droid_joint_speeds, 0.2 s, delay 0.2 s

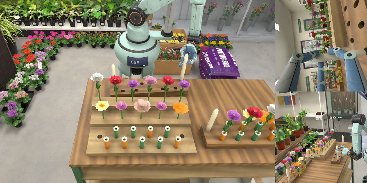R joints -69 43 128 -87 92 30, 338 243 176, 91 -42 -6, 21 56 -80, 27, tips 0 -15 146, 24 15 145, -20 10 147. Torso joints 305. Base. Camera 1262 -60 820, -73 4 -69, 3 100 3

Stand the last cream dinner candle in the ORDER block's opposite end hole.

[0.02, 0.06, -0.02, -0.02, 0.00, 0.04, 0.92, 0.000, 0.000, 0.000, 0.000, 0.000, 0.000, 0.000, 0.000, 0.000, 0.000, 0.000, 0.000, 0.00]
